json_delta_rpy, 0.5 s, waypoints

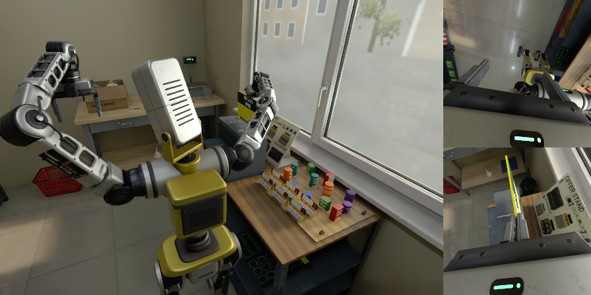R 603 -585 449, 71 -5 -71, -3 -100 3, 3. L 272 299 584, 0 0 -100, 0 -100 0, 110. Base. Camera -637 170 874, 80 -36 -48, -42 -91 0

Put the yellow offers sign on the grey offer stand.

{"right": {"position": {"x": -1.6, "y": -4.7, "z": -16.7}, "rotation": {"roll": 1.9, "pitch": 0.0, "yaw": 0.1}, "grip": 0.00}, "left": {"position": {"x": -0.3, "y": -0.2, "z": 0.1}}}
